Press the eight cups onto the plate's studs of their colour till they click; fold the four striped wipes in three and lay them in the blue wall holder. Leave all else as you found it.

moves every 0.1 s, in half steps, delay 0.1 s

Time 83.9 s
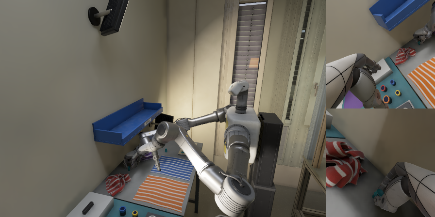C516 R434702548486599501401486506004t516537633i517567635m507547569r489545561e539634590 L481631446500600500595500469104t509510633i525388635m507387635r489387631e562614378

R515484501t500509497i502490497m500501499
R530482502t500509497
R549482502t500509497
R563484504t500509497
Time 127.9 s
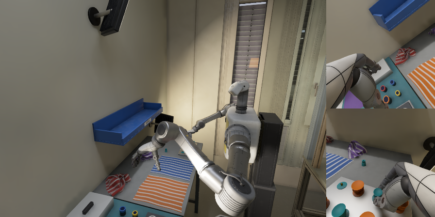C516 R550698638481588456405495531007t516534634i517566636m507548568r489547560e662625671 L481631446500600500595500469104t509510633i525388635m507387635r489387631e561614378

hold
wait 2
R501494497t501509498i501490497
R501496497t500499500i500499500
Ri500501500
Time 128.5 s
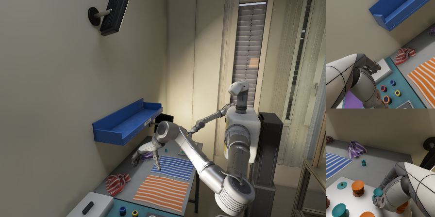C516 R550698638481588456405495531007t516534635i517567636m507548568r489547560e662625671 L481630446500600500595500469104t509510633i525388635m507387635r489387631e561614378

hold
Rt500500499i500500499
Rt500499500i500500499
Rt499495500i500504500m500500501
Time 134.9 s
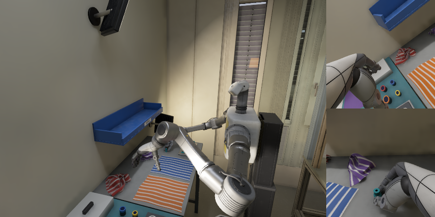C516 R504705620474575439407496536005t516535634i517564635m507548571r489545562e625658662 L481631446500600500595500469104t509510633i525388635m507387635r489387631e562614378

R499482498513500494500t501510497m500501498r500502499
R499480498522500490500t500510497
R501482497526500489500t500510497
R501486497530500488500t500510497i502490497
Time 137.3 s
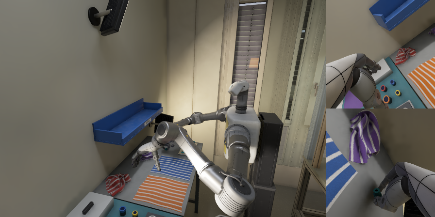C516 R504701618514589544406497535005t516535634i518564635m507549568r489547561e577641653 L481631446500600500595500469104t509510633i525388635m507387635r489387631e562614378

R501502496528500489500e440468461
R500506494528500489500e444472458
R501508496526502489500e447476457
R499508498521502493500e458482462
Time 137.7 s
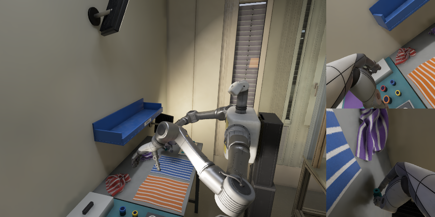C516 R504702617521576561406497535005t516535634i518564635m507549568r489547561e565634645 L481631446500600500595500469104t509510633i525388635m507387635r489387631e562614378

R499510498513500496500e471490472
R502508499508500497500e481492481
R504506501504500499500e485492486
R503502501502500499500
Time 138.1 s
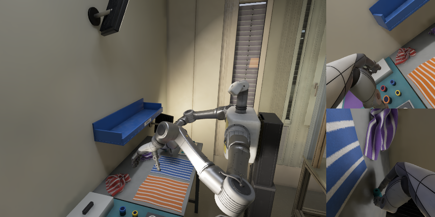C516 R503704617524568570407497536005t516535634i518564635m507549568r489547561e559631639 L481631446500600500595500469104t509510633i525388635m507387635r489387631e562614378

hold
hold
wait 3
R505498503
hold
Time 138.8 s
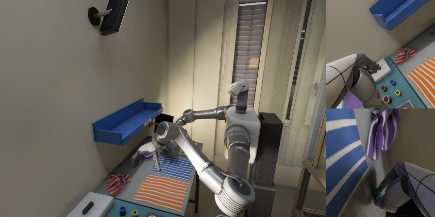C516 R503704617524567570407497536005t516535634i518564635m507549568r489547561e558630639 L481631446500600500595500469104t509510633i525388635m507387635r489387631e562614378

hold
hold
R500500500t501505499i501495499
Rt500499500i500499500e491490492
Ri500501500
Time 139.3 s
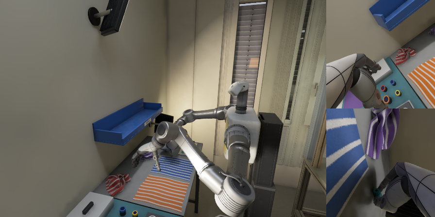C516 R503704618524567570407497536005t516535634i518564635m507549568r489547561e558630639 L481631446500600500595500469104t509510633i525388635m507387635r489387631e562614378

R503498501
R503500501t500500499i500501500
Rt500499500i500501500
Rt499495500i499505499m500500501
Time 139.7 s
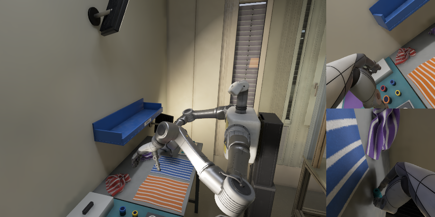C516 R503704617524567570407497536008t516533634i518566636m507549568r489547561e557629638 L481631446500600500595500469104t509510633i525388635m507387635r489387631e562614378

Rt499493500i499509499m500501504r500498505
Rt499495500i499507500m500499507r500497507
Rt500498500m500496506r500497507
Rm500499506r500499505
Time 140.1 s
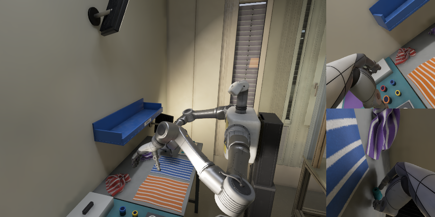C516 R503704618524567570407497536018t515527634i517574635m507549572r489544565e557629638 L481631446500600500595500469104t509510633i525388635m507387635r489387631e562614378

R503498501492500503500m500500505r500500504
R503496503485500505500e507484515
R504494505480500509500e513470527
R504492507474498511500m500500501e517462532
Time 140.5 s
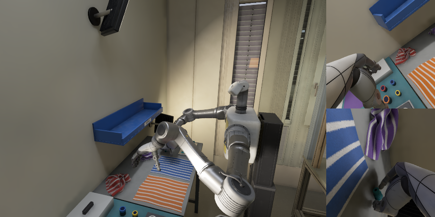C516 R503704617523571567407497536018t515527634i516575635m507547579r489543571e558628640 L481631446500600500595500469104t509510633i525388635m507387635r489387631e562614378

R506494506470498512500t500500501e522464535
R504494507468500513500e533474542
R504496507468500513500e539488542
R505496509470500510500
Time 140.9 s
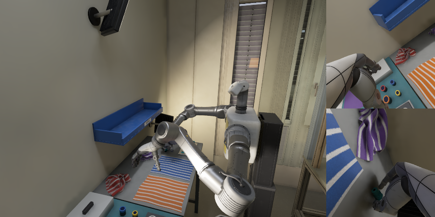C516 R503704618516584552407496535018t515526634i516575635m507547580r489543571e563621647 L481631446500600500595500469104t509510633i525388635m507387635r489387631e562614378

R506496506470498510500
R504496507468498513500
R506498506468498513500
R505498509470500512500
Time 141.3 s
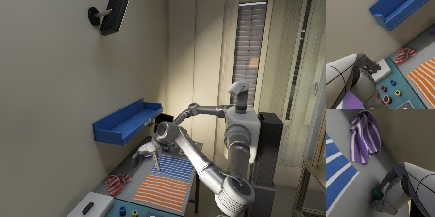C516 R504704618509594533407497535018t515527635i516575635m507547580r489543571e572619656 L481631446500600500595500469104t509510633i525388635m507387635r489387631e562614378

R505498509470500512500
R505498509468500513500
R505498509468498513500
R505498509468498513500
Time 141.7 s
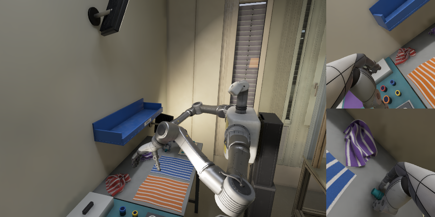C516 R504704618501599512407497536018t515527635i516575635m507547580r489543571e582619663 L481631446500600500595500469104t509510633i525388635m507387635r489387631e562614378

R505498509470498512500
R505500509470500512500
R504502507468500513500
R504504507468500513500
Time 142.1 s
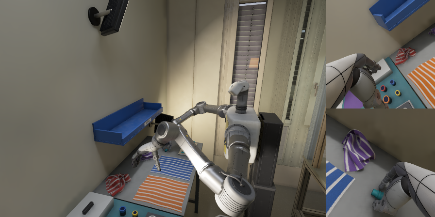C516 R504704619493599491407496536018t515527635i516575635m507547580r489543571e592619668 L481631446500600500595500469104t509510633i525388635m507387635r489387631e562614378

R505502509468498513500
R504500507468498513500
R505502509470498512500
R504504507470500512500
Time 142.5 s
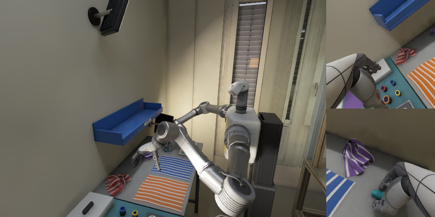C516 R504704619485594469407497536018t515527635i516575635m507547580r489543571e601620671 L481631446500600500595500469104t509510633i525388635m507387635r489387631e562614378

R504504507468500513500
R506504504468498513500
R504502505472498511500
R504502505476500510500
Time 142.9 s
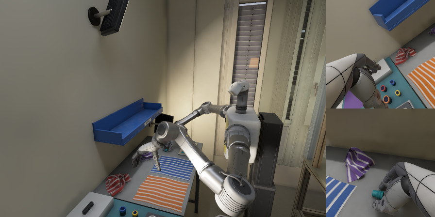C516 R504704620478584450407497535018t515527635i517575635m507547580r489543571e605621672 L481631446500600500595500469104t509510633i525388635m507387635r489387631e562614378

R503502503482500508500
R503502503487500504500
hold
R502500499498500501500
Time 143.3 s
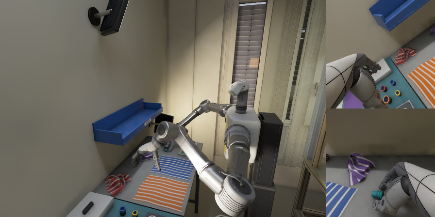C516 R504705620474575439407496536018t515527635i517575635m507547580r489543571e602616672 L481631446500600500595500469104t509510633i525388635m507387635r489387631e562614378

R504500499
hold
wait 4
R503498497
hold
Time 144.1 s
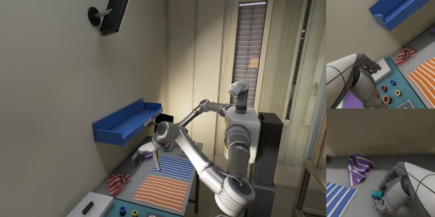C516 R504705620474574438407497536018t515527635i516575635m507547580r489543571e601615672 L481631446500600500595500469104t509510633i525388635m507387635r489387631e562614378

hold
hold
R503500501t501505500i500497500
R503500503t501508500i500493500
Rt502510500i500490500
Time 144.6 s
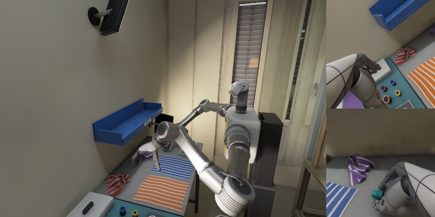C516 R504705620474574438407497536017t515528635i517574635m507547580r489543571e601616672 L481631446500600500595500469104t509510633i525388635m507387635r489387631e562614378

Rt501505500i501489500
R504498499t500501499i500498499
Rt501506498i501495498m500500499r500500499
Rt501512497i501493497m500500497r500500497
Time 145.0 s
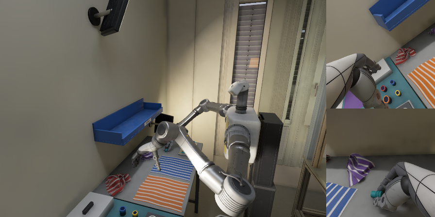C516 R505705620474574438407497536008t516533635i517567636m507547580r489543571e601615672 L481631446500600500595500469104t509510633i525388635m507387635r489387631e562614378

Rt501513496i501490497m500500496
Rt501511497r500500497
Rt501511497i502488497m500500497r500500497
Rt501510497m500500497r500500497
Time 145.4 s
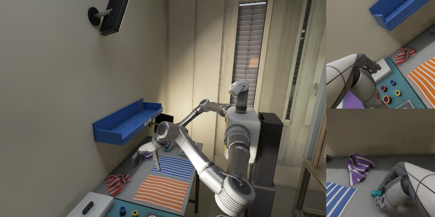C516 R505705620474574438407497536005t516536634i516567635m507547576r489544568e601615672 L481631446500600500595500469104t509510633i525388635m507387635r489387631e562614378

Rt501511497m500500497r500501497
Rt500511497i501490497m500500497r500501497
Rt500511497m500500497r500501497
Rt500511497m500500497r500501497
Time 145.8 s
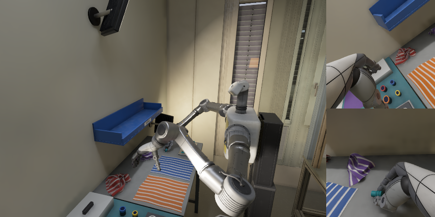C516 R505705620474574438407497536004t516536634i517566635m507547573r489544564e601615672 L481631446500600500595500469104t509510633i525388635m507387635r489387631e562614378

Rt501511497m500500497
R502496499t501511497m500501497r500501498
R503486497506500498500t500510497r500501499
R504476492513500496500t500510497
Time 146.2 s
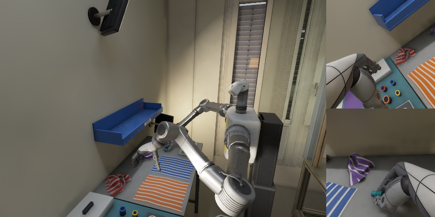C516 R505705620474574438407497536004t516536634i517566635m507548569r489546561e601615672 L481631446500600500595500469104t509510633i525388635m507387635r489387631e562614378

R509472484521496495500t500510497
R516476478527492493500t500510497
R517478475531492492500t500510497
R517482475531492492500t500510497
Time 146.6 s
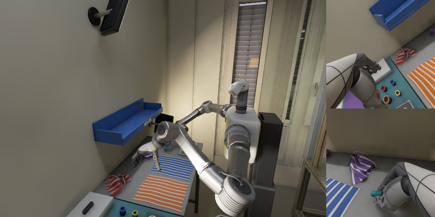C516 R506700618478583449406495533004t516536634i517566635m507548568r489546560e608619673 L481631446500600500595500469104t509510633i525388635m507387635r489387631e562614378

R516482473529492492500t500510497
R516482473529490492500t500510497
R516482473531490492500t500510497
R518484473531492492500t500510497
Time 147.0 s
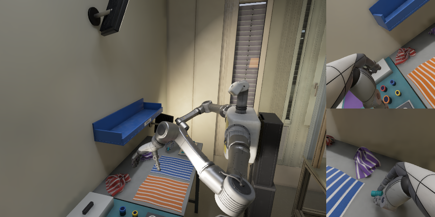C516 R510697614485593467404494526004t516536634i517566635m507548568r489546560e606618673 L481631446500600500595500469104t509510633i525388635m507387635r489387631e562614378

R518484473531492492500t500510497
R518484473530490490500t500510497
R519484475530490490500t500510497
R519486475531490492500t500510497
